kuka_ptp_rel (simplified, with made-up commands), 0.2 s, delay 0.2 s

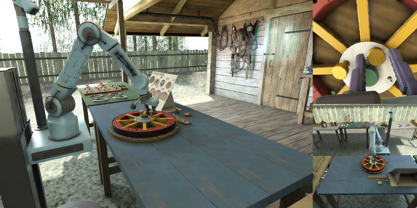R joints 42 27 27 120 6 25 -66, 516 -113 99, 31 20 -93, 49 -87 -2, 34. Torso joints 509. Base. Camera 99 -1087 413, 42 87 -25, 90 -44 -3

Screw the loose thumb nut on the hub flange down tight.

PTP_REL {A1 -6.72, A2 0.91, A3 -5.23, A4 -3.74, A5 -8.63, A6 9.00, A7 4.67}
